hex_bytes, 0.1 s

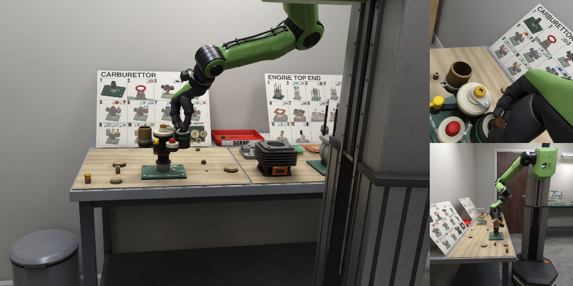R -86 268 1123, 0 100 -1, -63 1 78, 16, tips 17 30 124, 23 61 124, 7 61 124, -10 40 58. Base. Camera 414, 1 27 96, 100 -4 0

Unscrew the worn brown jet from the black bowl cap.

7FB8097F982B80AA6ACF480080080080080D80080080080080080081A800800800
